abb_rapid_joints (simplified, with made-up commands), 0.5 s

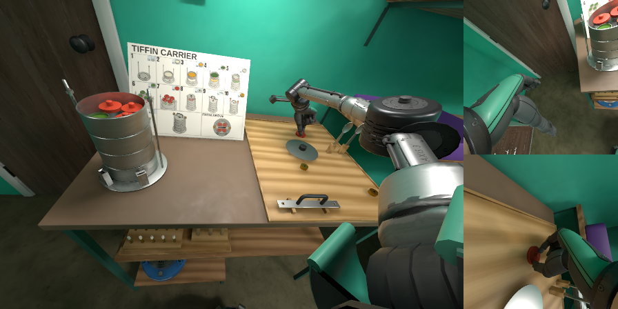R joints 118 66 -122 53 62 -76 54, 496 -717 31, -40 -14 -91, 35 -93 -1, 11, tips 15 29 125, 15 66 125, 7 44 73, -9 40 65, -21 39 59. L joints 104 72 -52 127 82 -97 51, 458 244 247, 0 0 -100, -100 0 0, 96, tips 15 12 123, 21 -106 124, 4 -106 125, -13 -107 122, -28 -104 102. Torso joints 150. Base. Head -35 29. Camera 184 -52 395, 57 -50 -65, -56 -82 14
T_ROB_R: MoveAbsJ [118.4,66.0,-122.4,52.8,62.5,-76.0,54.3], v10, fine, tool0;
T_ROB_R: g_MoveTo 11.0;
T_ROB_R: Set_thumb [15.2,29.3,124.6];
T_ROB_R: Set_index [14.8,66.2,125.2];
T_ROB_R: Set_middle [6.7,44.3,73.0];
T_ROB_R: Set_ring [-9.5,39.6,64.8];
T_ROB_R: Set_little [-21.2,38.7,58.8];
T_ROB_L: MoveAbsJ [103.7,72.1,-52.4,126.9,82.0,-97.5,50.6], v10, fine, tool0;
T_ROB_L: g_MoveTo 96.0;
T_ROB_L: Set_thumb [15.1,12.0,123.1];
T_ROB_L: Set_index [21.1,-105.7,124.2];
T_ROB_L: Set_middle [4.0,-106.2,125.3];
T_ROB_L: Set_ring [-12.5,-106.9,121.5];
T_ROB_L: Set_little [-28.1,-104.4,102.2];
Set_torso [150.1];
Set_base [0.0,0.0,0.0];
Set_head [-35.1,29.4];

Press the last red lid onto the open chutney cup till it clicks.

T_ROB_R: MoveAbsJ [123.7,74.7,-119.5,61.8,61.1,-71.9,47.2], v80, fine, tool0;
T_ROB_R: g_MoveTo 9.4;
T_ROB_R: Set_thumb [15.1,28.7,124.7];
T_ROB_R: Set_index [14.7,65.0,125.2];
T_ROB_R: Set_middle [5.7,43.3,73.8];
T_ROB_R: Set_ring [-9.5,40.1,65.9];
T_ROB_R: Set_little [-21.1,38.7,59.7];
Set_head [-35.0,29.4];
